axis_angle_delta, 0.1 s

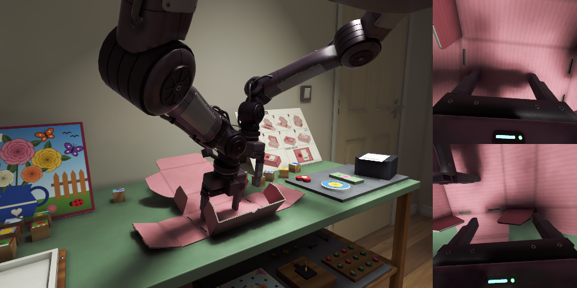R 551 -125 73, 4 11 -99, 100 5 4, 106. L 486 9 17, 26 2 -97, 6 -100 0, 95. Base. Camera -93 346 323, 85 -49 -17, -50 -86 -3

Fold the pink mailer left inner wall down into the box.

right position: -1.3 -0.1 0.0; rotation: -0.15 0.99 0.00 2.0; gripper: 10.9
left position: 0.1 0.1 -1.2; rotation: 0.81 -0.42 0.40 0.2; gripper: 9.6
base: 0.0 0.0 0.0
